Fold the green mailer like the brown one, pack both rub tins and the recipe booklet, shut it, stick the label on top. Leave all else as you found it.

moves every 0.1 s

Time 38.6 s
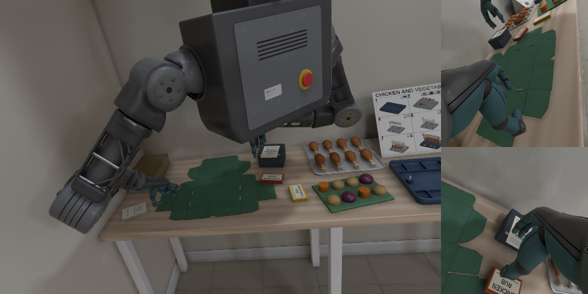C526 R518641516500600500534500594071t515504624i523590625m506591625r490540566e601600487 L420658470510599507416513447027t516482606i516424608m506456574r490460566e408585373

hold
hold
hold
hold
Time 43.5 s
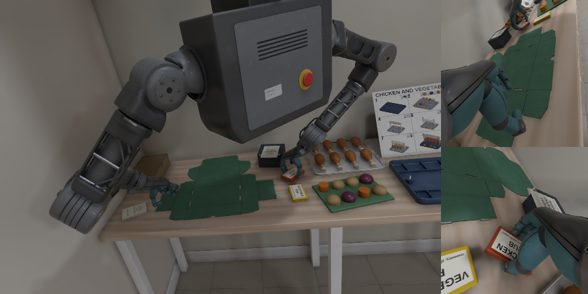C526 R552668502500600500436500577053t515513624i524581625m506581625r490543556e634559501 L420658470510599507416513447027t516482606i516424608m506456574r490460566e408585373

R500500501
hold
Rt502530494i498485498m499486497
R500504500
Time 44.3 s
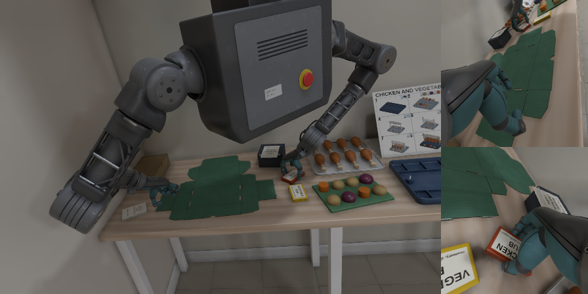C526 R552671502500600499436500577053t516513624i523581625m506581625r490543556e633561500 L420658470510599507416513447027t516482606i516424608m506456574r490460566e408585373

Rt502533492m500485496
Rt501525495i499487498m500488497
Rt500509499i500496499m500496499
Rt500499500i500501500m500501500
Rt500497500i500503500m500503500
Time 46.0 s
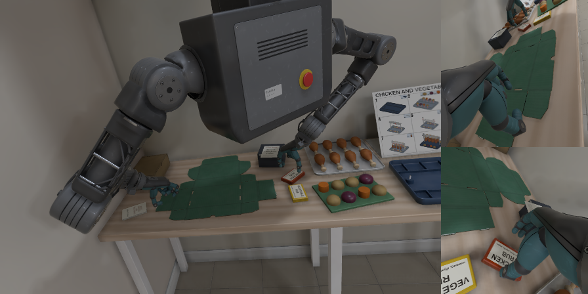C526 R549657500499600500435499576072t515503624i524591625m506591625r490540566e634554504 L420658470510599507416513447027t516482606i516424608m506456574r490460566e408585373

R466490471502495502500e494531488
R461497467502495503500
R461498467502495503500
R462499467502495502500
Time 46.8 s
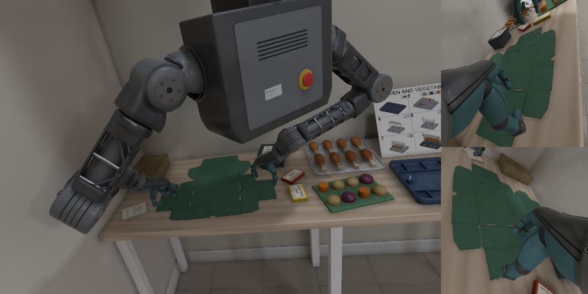C526 R518654475493600506425490565072t515503624i524590625m506591625r490540566e624585486 L420658470510599507416513447027t516482606i516424608m506456574r490460566e408585373

R464498469502495502500e474531479
R477499480
R492500492
hold
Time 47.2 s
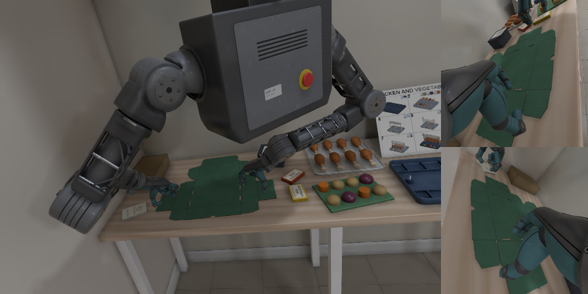C526 R507653466491599508422488561072t515503624i524590625m506591625r490540566e616593480 L420658470510599507416513447027t516482606i516424608m506456574r490460566e408585373

hold
hold
Rt500498500i499502500m499494499
Rt500494500i497507500m498477491
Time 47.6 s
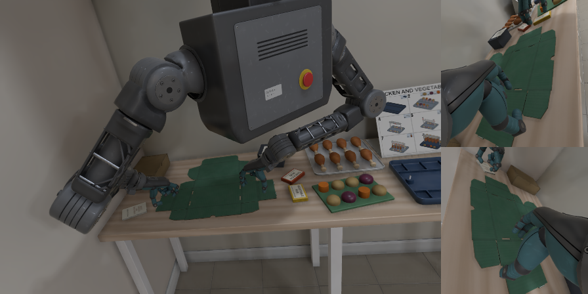C526 R507653467491599508422488562072t515502624i523592625m506586625r490540566e616593480 L420658470510599507416513447027t516482606i516424608m506456574r490460566e408585373

Rt500489499i494512499m499458469
Rt500488499i494511499m501462456
Rt500491499i495507499m501480465
Ri497503499
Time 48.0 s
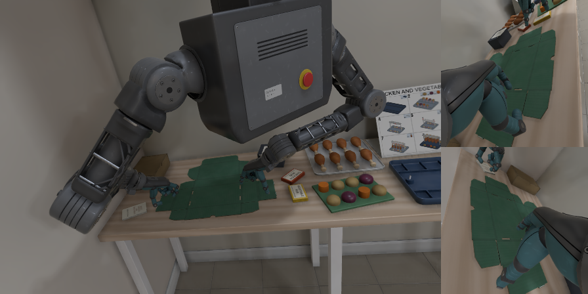C526 R507653467491599508422488562071t515488623i516605624m506544580r490540566e616593480 L420658470510599507416513447027t516482606i516424608m506456574r490460566e408585373

Rm500499493
Rm500500495
R500501500t500505501i500494501 L500501500
R500505500t500511501i500488501 L500504501
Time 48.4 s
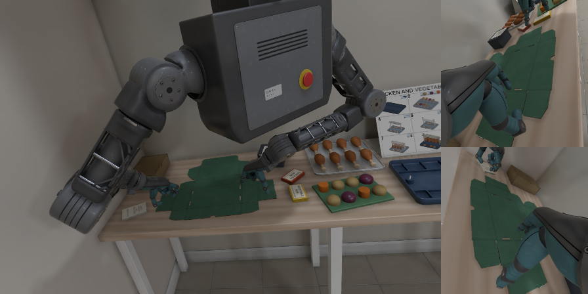C526 R507654467491599508422488562065t515491624i515600625m506544574r490540566e616593480 L420658470510599507416513447027t516482606i516424608m506456574r490460566e408585373

R500510501t500514501i500488501 L500507503
R500512501t500512497i500492498 L501509504
R500513501t500511491i500490488 L501509504500501500500
R500513501t500512483i501488482 L500509503
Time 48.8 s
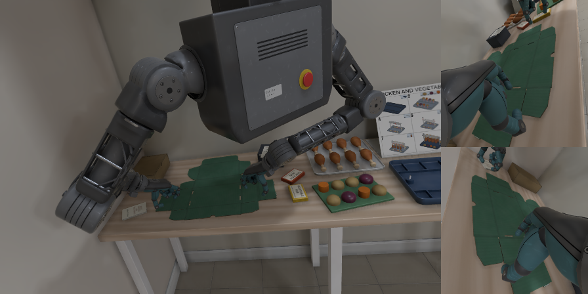C526 R507659467491599508422488562039t516509619i515583619m506544574r490540566e616594480 L420662471511599507416513447027t516482606i516424608m506456574r490460566e409587375

R500513501t500509486i501490485 L499508503
R501513501t499503498i500499501 L500509503
R501513501t500510497i500492499m501500498r500501498 L500509503
R500511501t500502499i500498498m501500500r500501500 L500509502
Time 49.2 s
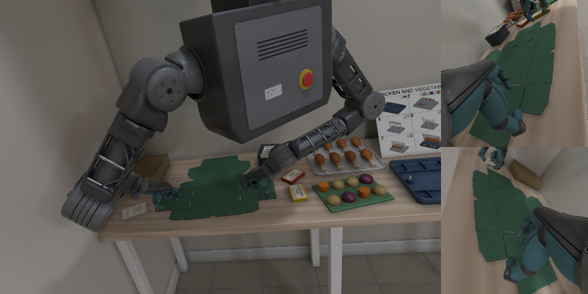C526 R508664467491599508422488562024t516520609i516574610m506544573r490541565e615594479 L420665473511599507416513447027t516482606i516424608m506456574r490460566e410589378

R499510501t501508497i502491494m500500498r500500499 L500508501
R500509500t500497498i500503498m500500501r500500501 L500507500
R500509500 L500507500
R500509500m500500502r500500501 L501507501
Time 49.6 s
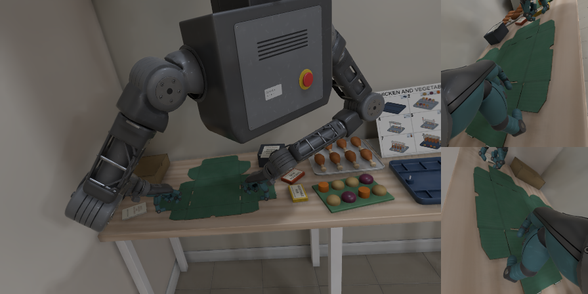C526 R507668467491599508422488562026t516518607i516575607m506544574r490541566e614595479 L420668473510599507416512447027t516482606i516424608m506456574r490460566e411590379

R500510500 L501507500
R500509500 L500507500
R500509500e497502502 L500507500
hold
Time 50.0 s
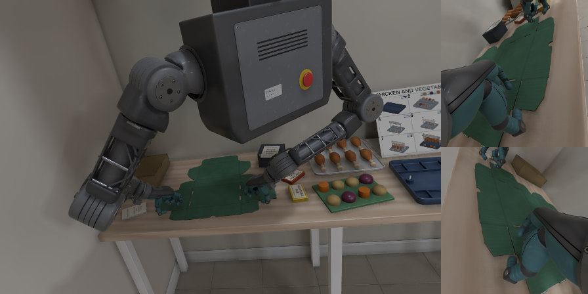C526 R508672467491599508422488562027t516518607i516576607m506544574r490540566e613596479 L421671473511599507416513447027t516482606i516424608m506456574r490460566e412591380

hold
hold
hold
R499505500 L500505500
R499510499 L500510499
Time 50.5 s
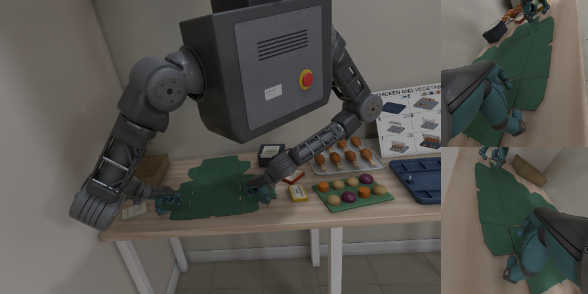C526 R507672467491599508422488562027t516517607i516576607m506544574r490540566e613596479 L421672473510599507416512447027t516482606i516424608m506456574r490460566e412592380

R499511499 L500512499
R499509500 L500509500
L501505501
hold
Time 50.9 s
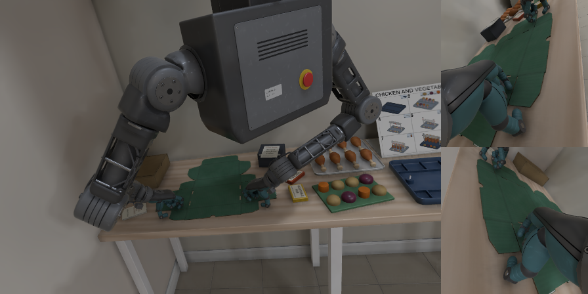C526 R507675467491599507422488562027t515517606i516576607m506544574r490540566e611597478 L421675473510599507416512447027t516482606i516424608m506456574r490460566e414593382

Rt501500500
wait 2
R497501501 L503501500500501500500
R494501501 L506501499
R492501501t502500500 L508501499
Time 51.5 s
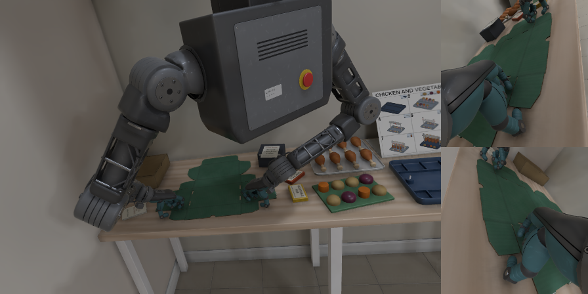C526 R506675467491599507422488562027t516518606i516576607m506544574r490540566e611598478 L422675473510599507415512448027t516482606i516424608m506456574r490460566e414593381

R493501500 L507501499t501501501
L505501499
R497501500t502500500 L504501499
hold
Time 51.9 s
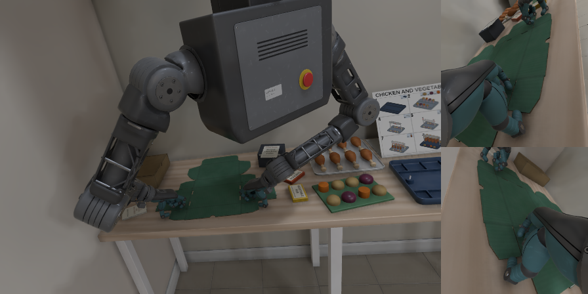C526 R505675467491599507422488561028t515517607i516576607m506544574r490540566e610598478 L423675473510599507415512448029t515484607i516424608m506456574r490460566e414593381

hold
R498500489500501501500t503501499 L503501491t502499500
R498500478500502501500 L503500483500501499500t502499499
R497500470500503501500t504501499 L503500476499502499500
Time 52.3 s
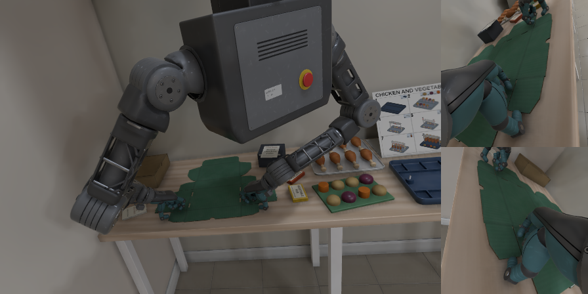C526 R504675462491599507423488562028t515517607i516576607m506544574r490540566e609599475 L423675469510599507415512449029t514484607i516424608m506456574r490460566e413592378

R497499471 L503500477500503500500t503498499
R498499472500503501500e494505483 L504500479500503500500
R500499472500503500500 L506500479500502499500t504497498
R502499473500503500500 L509501480499502499500
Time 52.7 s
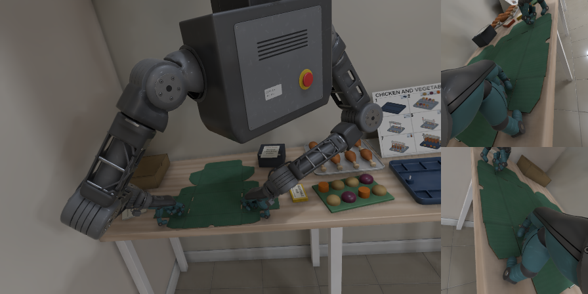C526 R505675451491599508425488565028t516517607i516576607m506544574r490540566e607601468 L423675460510599506413512452028t515483607i516424608m506456574r490460566e413589372

R504499476 L511501481500502499500
R503499485500502501500t504501499 L510500488t504498498
L507500494
Rt504502499
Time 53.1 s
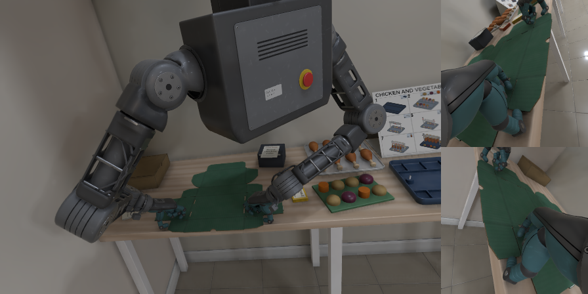C526 R506675446491599508426488566028t516517607i516576607m506544574r490540566e608601464 L425675456510599506412512454028t516483607i516424608m506456574r490460566e413588368

hold
R496498500 L505499499t503498498
R495491500502501502500 L506492499501500497500
R493483500503501504500 L507484499502500495500
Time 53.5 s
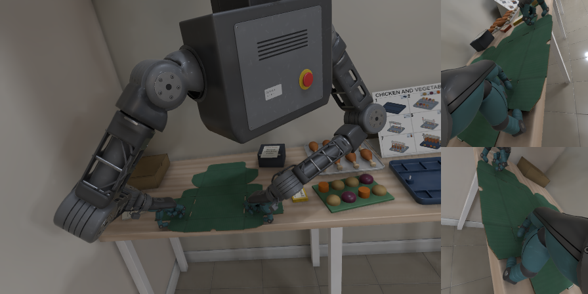C526 R506674446490599510426486566028t516516607i516576607m506544574r490540566e608601463 L425673456512599507412514454027t516483606i516424608m506456574r490460566e412587368

R490477501504501506500 L511479498502500494500
R486475502504501506500t504503498 L515477497503500493500
R481474503504501506500 L520477497503499493500
R477476504504501505500 L524480497502499495500
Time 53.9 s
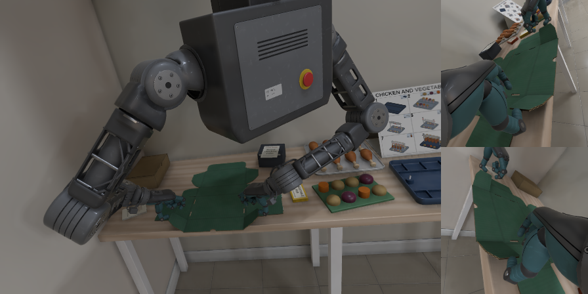C526 R502663446483598514427478565027t516518606i516576607m506544574r490540566e609600463 L429663456519598511414522454026t516481606i516424608m506456574r490460566e411584364

R473482505e484509496 L528485497
R471489505 L530489497500499498500
R470496505501504500500 L532495497500496499500t502502500
R471501505501508500500 L532500498500493499500t501503501e504497489
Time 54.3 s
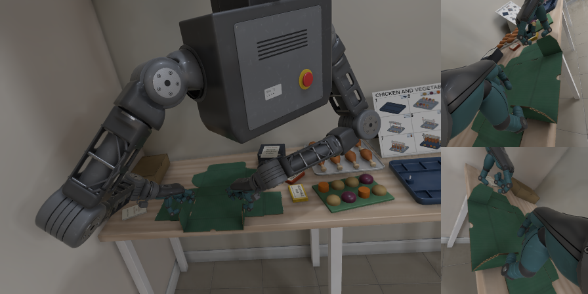C526 R490658448482597516430476567024t520521605i516576607m506544574r490540566e602604460 L441658455520597512416523451024t519479605i516424608m506456574r490460566e411581359

R473507506500513499500t499497501 L530507498500488500500t499504501
R476513506499515499500t498496501 L526513500500485500500t498505501
R481516504499517499500t498496501 L522517500500483501500
R486518504498518499500t498497500 L515518502499482502500t498502500
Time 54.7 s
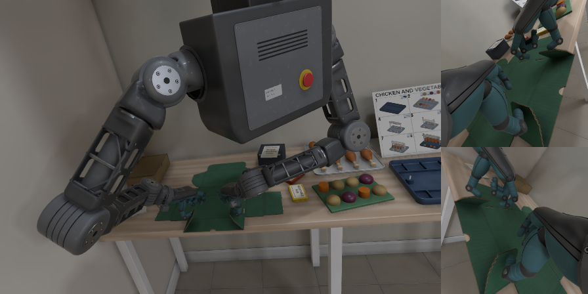C526 R481663450487598518445478581027t518517606i516576607m506544574r490540566e589608451 L450664454516598515427522435028t518483607i516424608m506456574r490460566e415582355

R491520503497518498500 L509520502497482503500
R495521503496517498500t499499500 L506521502497483503500
R498521503496515498500t499499500 L504520502497484503500
R499519502496513498500 L502518502497487503500
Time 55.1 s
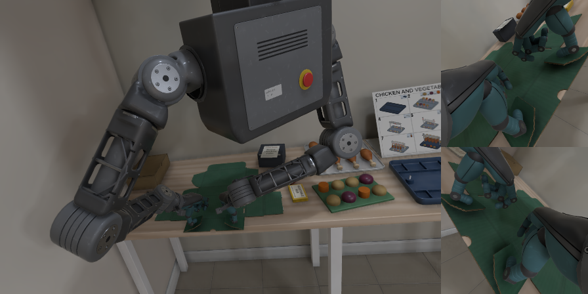C526 R480672451494599515465484592028t516517607i516576607m506544574r490540566e580608443 L452672455509599513444516419028t516484607i516424608m506456574r490460566e421585352

R500511501497508498500 L500511501498492502500
R500501500499502499500 L499501500t499500500
R503485500502495500500e509500507 L497485499501504499500
R505467499504492502500e518499510 L495467500503509498500
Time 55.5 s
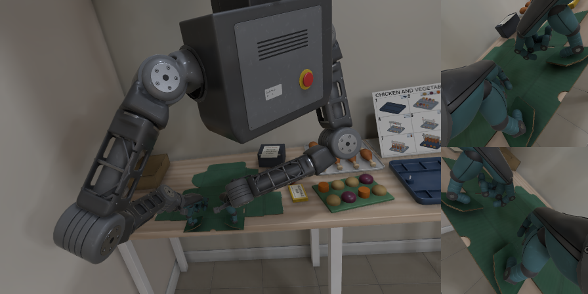C526 R480669451495599514465485593028t516516607i516576607m506544574r490540566e578608442 L451669455508599513445515418028t515483607i516424608m506456574r490460566e423586351

R505456499503493502500 L493456500502508499500
R507457501501496500500t501501500 L494457502501505499500
R516467511499493499500 L488467513499507500500t501499500
R525479523498488499500t500501500 L479479527499511501500
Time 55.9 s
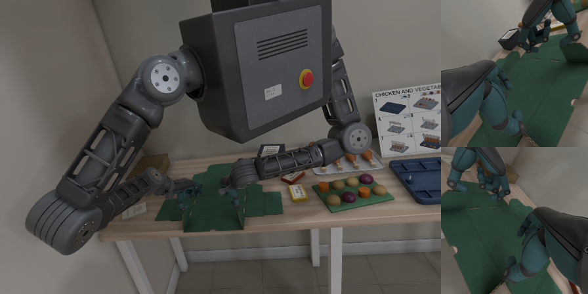C526 R485654453493599514456484589027t516517607i516576607m506544574r490540566e587607445 L447654458510599512437516424028t516483607i516424608m506456574r490460566e414578352

R533489533498485498500 L474489539498515502500
R535495535498484498500e546488548 L474496542498516502500
R532502538498485499500e542484552 L476502544498515501500
R529508543499488500500e536480550 L480508547499512501500
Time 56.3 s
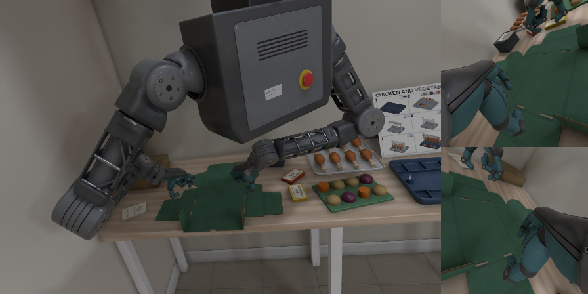C526 R499653468492599510438487578027t516517607i516576607m506544574r490540566e606602462 L437653476510599508422513439027t516483607i516424608m506456574r490460566e411586370

R525513544500491500500e529478544 L484512548499509501500
R523516544500493500500e524478541 L486515547499507500500
R522516545500494500500e521477538 L487516547500506500500
R522517544500494500500e518475536 L487517547500506500500
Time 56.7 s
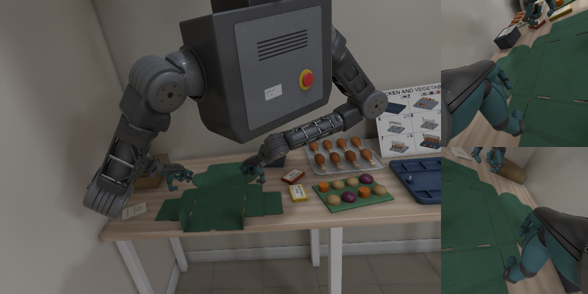C526 R509659486491599509431487571027t516517607i516576607m506544574r490540566e617593479 L432659496511599506416513448027t516483607i516424608m506456574r490460566e413594393

R521518541500494500500 L488519544500506501500
R518521536500495500500 L489522539500505501500
R511527523 L493527525
R505529510499498500500 L497529510500501500500
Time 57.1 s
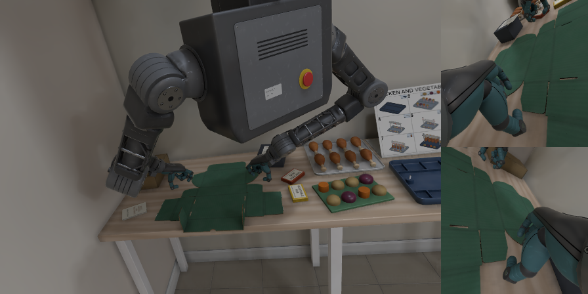C526 R515668499491599508427487567027t516517607i516576607m506544574r490540566e621586489 L429668510511599505413512453027t516483607i516424608m506456574r490460566e418594415

R501520501 L499521501
R500508500 L500508500
hold
hold
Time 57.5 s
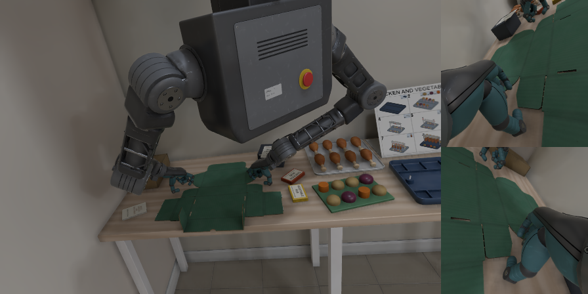C526 R515672499490599508426488566027t516517607i516576607m506544574r490540566e620587488 L429672509511599506412512453027t516483607i516424608m506456574r490460566e420595418

hold
hold
R501504499500501500500 L501505500
R502509498 L502509500500501500500
R501510498 L503510500
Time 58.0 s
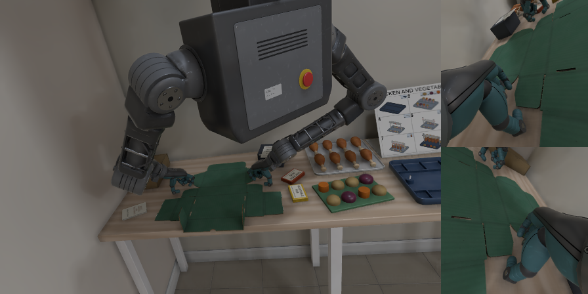C526 R515673498491599508427488567027t516517607i516576607m506544574r490540566e620588487 L429674509511599506412512453027t516483607i516424608m506456574r490460566e421595419

R499508500 L502508501
R496505500 L503505500
R494502501 L505502499
R494501501 L508502498
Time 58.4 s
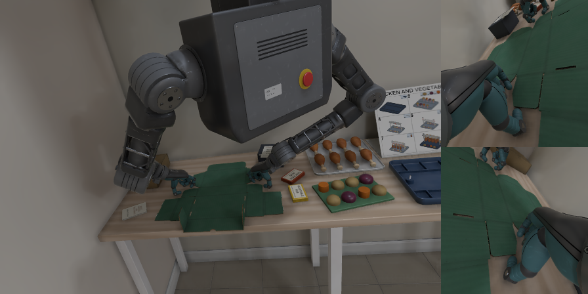C526 R514675498491599508426488567027t515518607i516576607m506544574r490540566e619589486 L430675510510599506412512454027t516482607i516424608m506456574r490460566e422595419

R493501501 L508502498
L506502498
hold
hold
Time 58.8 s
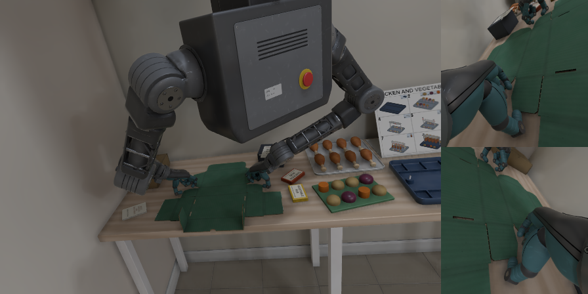C526 R513675498491599507426488567028t514517607i516576607m506544574r490540566e618590486 L432675509510599506412512454028t515483607i516424608m506456574r490460566e422596419

R497493500502501502500t503500499 L504494499501500497500
R495485501504501504500t503501499 L506486498502500495500t502499499
R492478501505500506500t504501499 L509479498503500494500
R488474502505500506500e502498501 L513476498503500494500
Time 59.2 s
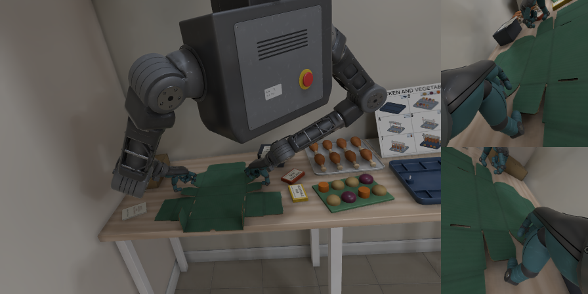C526 R512669499487598512427482566029t514516607i516576607m506544574r490540566e619589485 L433669509515598509413518455029t513484607i516424608m506456574r490460566e421596416

R483473502504500505500t505502499 L518476498503500494500t504498499
R478475503503501504500 L522478497502500495500t505497499
R474481503502501503500t506503498 L527483496501500496500
R471488504 L530489496500499498500t504498499
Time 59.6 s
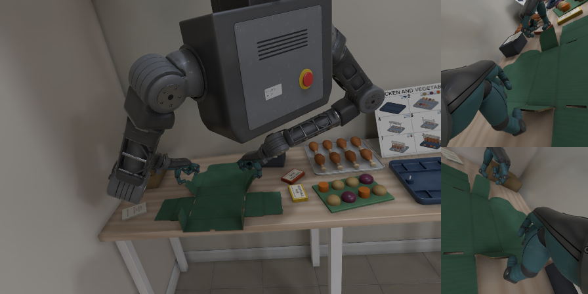C526 R504659500482597515428477565025t517519606i516576607m506544574r490540566e618590486 L441659509520597511414523455026t517481606i516424608m506456574r490460566e420597410

R469495504501504501500 L532496496500496499500
R470501504501508500500 L532502496500493499500
R473508504501512500500t501497501 L531509496499489500500
R476513505500515499500t500496501 L528515497499485500500t499503501
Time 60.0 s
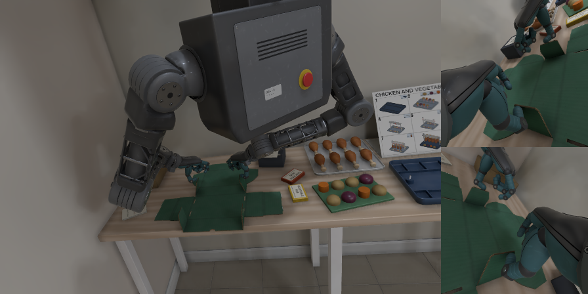C526 R492660502484597518436476573025t520519606i516576607m506544574r490540566e607599482 L453660508518597512419522445025t519481606i516424608m506456574r490460566e423600404

R481517505499517499500t499496501e466522479 L523518499499483501500t498503501
R485518505498518499500t498497500e468518480 L516518501499482502500
R491520504497518498500t498498500e471514480 L510520502498482503500t499502500
R494521503496518497500t498499500e473511481 L507521501497482503500t499501500
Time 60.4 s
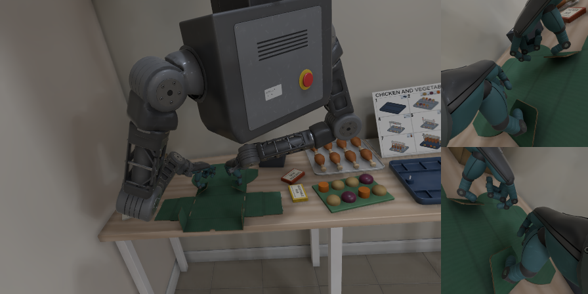C526 R487668504491598517456481588028t517517607i516576607m506544574r490540566e594607474 L459668508512598514435518426028t517483606i516424608m506456574r490460566e429604398

R497521502496516497500t498499500 L503520502497484503500t499501500
R499518502496513498500 L501518502497487503500t499501500
R501511501498508499500 L500512501498492502500
R501502500 L500502500
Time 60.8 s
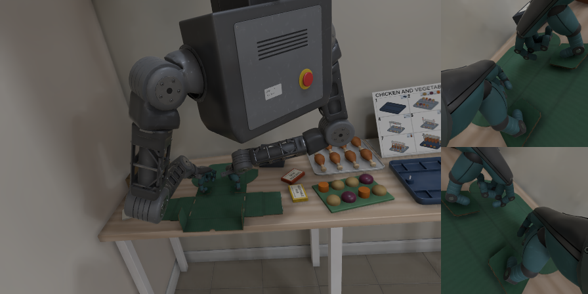C526 R486673504495599513470486594028t515517607i516576607m506544574r490540566e586609469 L459673508507599512447514416028t516483607i516424608m506456574r490460566e434606397

R503486500502496500500 L498486499501504499500t499500500
R505469499503491501500 L495469499503509498500
R506458499503492501500 L493457501
R507458498501496501500t501501500e517494507 L493458500501504499500t501500500
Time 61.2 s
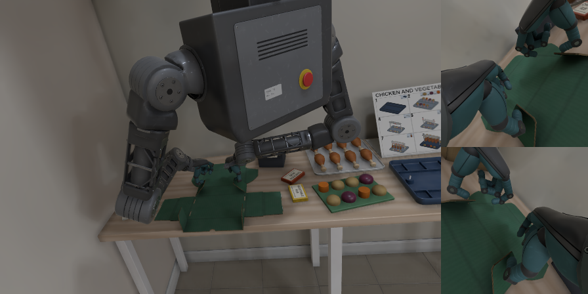C526 R488660504493599516462483591028t516516607i516576607m506544574r490540566e592607471 L457660508510599514441517421028t515483607i516424608m506456574r490460566e429604396

R516467491500496500500e523491507 L484467494499505500500
R527478484499492499500t500501500 L470478490499508501500t501499500
R536490477498489499500 L459489486499511501500
R540496475498488499500 L456496484498513501500
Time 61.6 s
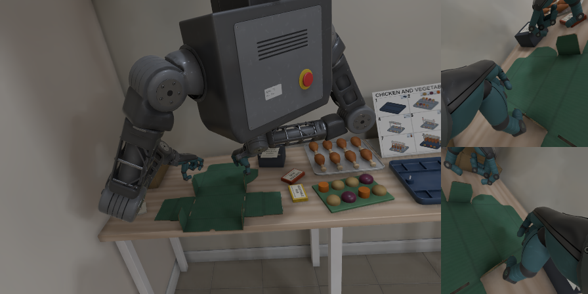C526 R500652496492599513452485586027t516517607i516576607m506544574r490540566e605602473 L444653504510599511432515429027t516482607i516424608m506456574r490460566e420599394

R542499474498488499500 L453499483498513501500
R541501472498488499500e541467513 L454501482498513501500
R539507469498488499500 L457508478498512501500
R536513468499489499500 L459513476499510501500
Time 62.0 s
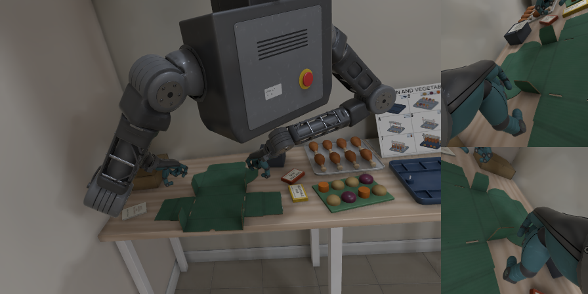C526 R516654484492599510437487577027t516517607i516576607m506544574r490540566e622589477 L426654496510599507420512441027t516482607i516424608m506456574r490460566e413593394

R533518466500491499500 L461518473499509500500
R530520465500491500500 L463520473500509500500
R527522469500492500500 L466522476500508500500
R524524474499493500500 L472525479500507500500
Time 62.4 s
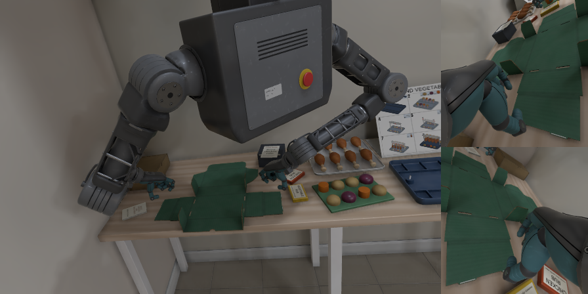C526 R528662471491599509429487569027t516517607i516576607m506544574r490540566e630581476 L411662486511599506414512451027t516482607i516424608m506456574r490460566e410591394

R515528483499496500500e500501497 L482528486
R507529491500498500500e495508497 L492529493500502500500
R501520498e495508497 L499519499
L500507500
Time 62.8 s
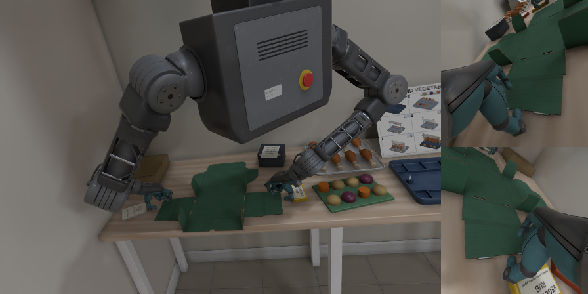C526 R530672467491599508427487567027t516517607i516576607m506544574r490540566e629583474 L407672483511599506412513454027t516482607i516424608m506456574r490460566e412593397

L500501500
hold
R500501501 L501501500
R499505500 L500505501
R498509500 L499509502
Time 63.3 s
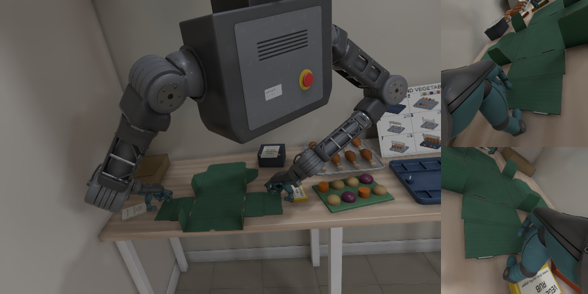C526 R530672467491599508427488567027t516517607i516576607m506544574r490540566e629583474 L407672483511599506412513454027t516482607i516424608m506456574r490460566e412593398

R498509499 L499510501
R498507500 L500508500
R496505500 L503504500
R494502501 L506502500
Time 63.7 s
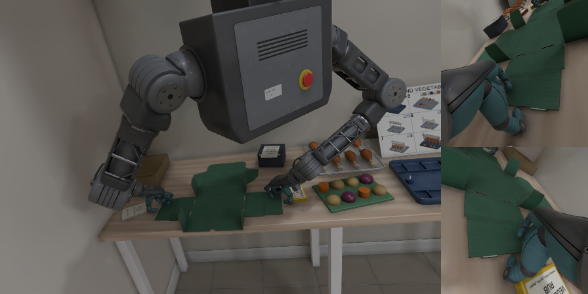C526 R529675467491599508427487567027t516517607i516576607m506544574r490540566e627585473 L407675484511599506412512454027t516482606i516424608m506456574r490460566e413593400

R493501501 L509502499500501500500
R493501501 L509501498t500501500
Lt500501500
hold
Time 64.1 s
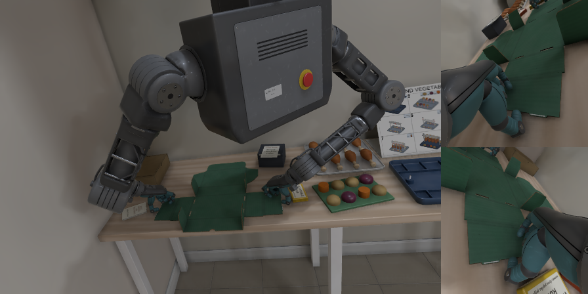C526 R527675467491599508427488567028t514517607i516576607m506544574r490540566e626586472 L409675483510599506412512454028t514484607i516424608m506456574r490460566e413594398

hold
R497494501502501502500t503501499 L504495499501500498500t503499500
R496487501503501504500 L505488499502500496500
R493481501504500505500t504501499 L507482498502500494500t504498499
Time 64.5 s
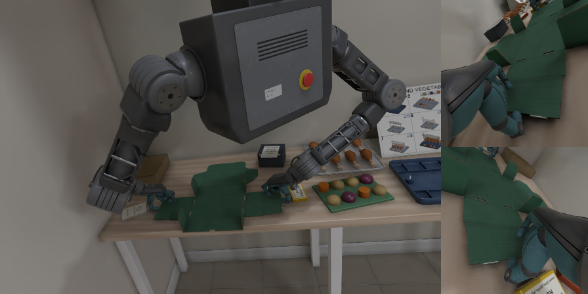C526 R527672467489599511427484567029t514516607i516576607m506544574r490540566e627585472 L410672483513599508412515455029t514485608i516424608m506456574r490460566e413594397

R490478501504500505500 L510480499502500494500
R487478502504501505500t505502498 L514480498502500494500t505497498
R484479502503501505500t505503498 L517481497502500495500t505496498
R481481503t506503498 L520484497501500496500t505496498
